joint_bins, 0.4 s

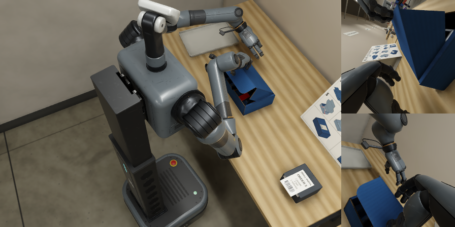R joints 20 13 -52 113 -8 -81 47, 501 54 996, 14 5 -99, 96 26 14, 49, tips 17 14 124, 27 81 125, 6 78 124, -15 74 121. L joints 48 38 -43 62 108 -55 -103, 692 139 920, 44 -24 -87, 18 97 -18, 70, tips 17 -3 124, 28 -90 124, 6 -90 124, -13 -40 67. Torso joints 755. Base. Camera -283 -660 2219, 27 47 -84, 83 -55 -5

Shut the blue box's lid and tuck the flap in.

128 128 128 128 128 128 128 127 128 128 128 128 128 128 128 128 128 128 128 128 140 84 124 81 134 129 111 186 128 128 128 128 128 128 128 128 128 128 128 128 127 128 128 128
